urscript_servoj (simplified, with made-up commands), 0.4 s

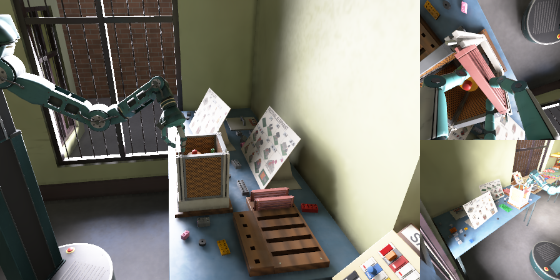R joints -25 49 74 -37 -97 -129, 624 174 1033, 7 1 -100, -78 63 -5, 51, tips 0 -47 153, 6 3 150, -41 24 152. Torso joints 709. Base. Camera 1001 -794 1565, -21 87 -44, 97 23 -1
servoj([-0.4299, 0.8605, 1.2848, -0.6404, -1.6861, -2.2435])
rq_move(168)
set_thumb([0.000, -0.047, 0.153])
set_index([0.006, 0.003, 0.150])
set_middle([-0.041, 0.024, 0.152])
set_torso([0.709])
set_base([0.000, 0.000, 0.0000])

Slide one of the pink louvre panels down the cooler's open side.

servoj([-0.4312, 0.7543, 1.1316, -0.6393, -1.4755, -2.0860])
rq_move(194)
set_thumb([0.000, -0.046, 0.152])
set_index([-0.002, -0.001, 0.144])
set_middle([-0.040, 0.023, 0.152])
set_base([0.000, 0.000, -0.0003])
